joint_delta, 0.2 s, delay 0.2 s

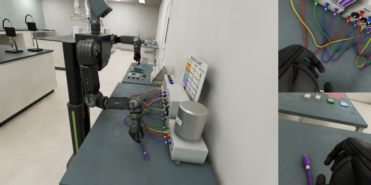R joints 1 2 19 101 -35 -81 100, 435 -440 61, 44 -13 -89, -35 -94 -3, 11, tips 15 23 90, 14 56 92, 6 37 62, -9 34 55, -18 32 50. L joints 84 98 -80 129 125 -71 87, 328 247 366, -26 -91 -32, -43 -18 88, 11, tips 14 -23 91, 14 -56 92, 6 -37 62, -9 -33 55, -18 -33 50. Torso joints 872. Base. Camera 407 -1061 628, -2 91 -41, 99 6 9

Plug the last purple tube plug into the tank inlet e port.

R628395599376298487604501t500499500i500500500m500500500r500500500l500500500 L500500500500501500500501t500500500i500500500m500501500r500500500l500500500 B500500500
